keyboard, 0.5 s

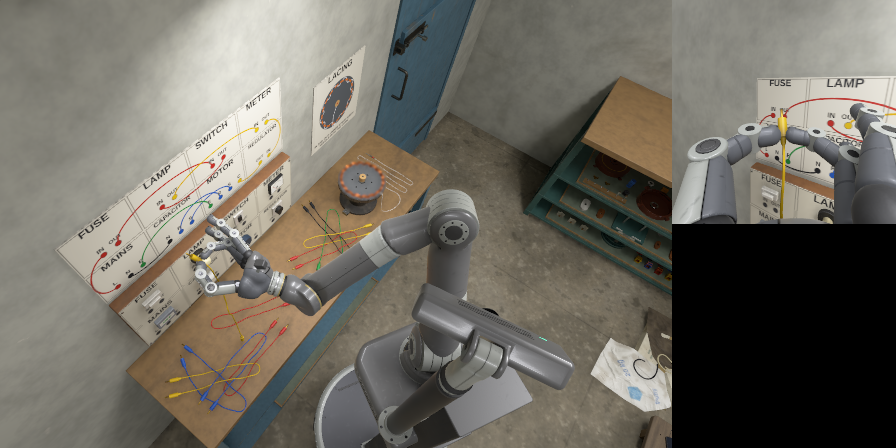R -253 954 485, -95 -24 19, 20 0 98, 5, tips 0 -16 159, 30 95 176, 0 12 161, -30 94 176. Base. Camera 2381, 6 85 53, 100 -7 0

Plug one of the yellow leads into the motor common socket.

> d2 w5 j1 x5
